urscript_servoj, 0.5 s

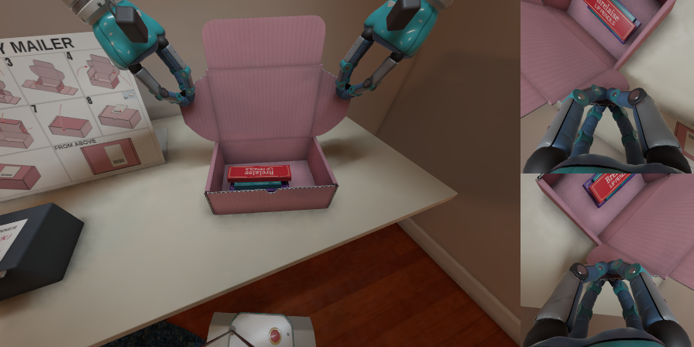R joints 58 47 -52 100 80 -75 48, 495 -167 185, 11 41 -90, 97 14 18, 1, tips 0 -6 123, 7 0 123, 0 8 122, -8 0 123. L joints 43 42 -35 109 -112 84 -127, 473 122 187, 18 -39 -90, -98 2 -20, 1, tips 0 7 122, 7 0 123, 0 -7 123, -7 0 123. Torso joints 513. Base. Head 2 46. Camera 167 -29 312, 69 5 -72, 4 -100 -3
servoj([1.0102, 0.8220, -0.9023, 1.7490, 1.3958, -1.3174, 0.8307]) # right
rq_move(252) # right
set_thumb([0.000, -0.006, 0.123]) # right
set_index([0.007, 0.000, 0.123]) # right
set_middle([0.000, 0.008, 0.122]) # right
set_ring([-0.008, 0.000, 0.123]) # right
servoj([0.7471, 0.7377, -0.6144, 1.9065, -1.9628, 1.4702, -2.2151]) # left
rq_move(253) # left
set_thumb([0.000, 0.007, 0.122]) # left
set_index([0.007, 0.000, 0.123]) # left
set_middle([0.000, -0.007, 0.123]) # left
set_ring([-0.007, 0.000, 0.123]) # left
set_torso([0.513])
set_base([0.000, 0.000, 0.0000])
set_head([0.0387, 0.7990])

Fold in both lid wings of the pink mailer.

servoj([0.9913, 0.7845, -0.8946, 1.8033, 1.3387, -1.3156, 1.2944]) # right
rq_move(255) # right
set_thumb([0.000, 0.021, 0.101]) # right
set_index([-0.028, -0.001, 0.088]) # right
set_middle([0.000, -0.025, 0.093]) # right
set_ring([0.026, -0.001, 0.091]) # right
servoj([0.7162, 0.6554, -0.5855, 1.9450, -2.0394, 1.5197, -1.8207]) # left
rq_move(255) # left
set_thumb([0.000, -0.018, 0.102]) # left
set_index([-0.027, 0.000, 0.088]) # left
set_middle([0.000, 0.028, 0.090]) # left
set_ring([0.028, 0.000, 0.090]) # left
